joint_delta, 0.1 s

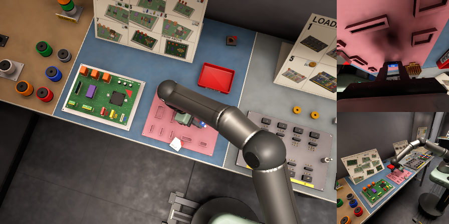R joints -34 59 29 75 141 -91 -11, 427 353 17, -8 -60 -79, 99 -14 0, 28. Torso joints 526. Base. Camera 174 403 1048, 23 7 -97, 31 -95 0

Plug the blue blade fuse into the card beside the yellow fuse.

R500483499500508487492490 B500500500
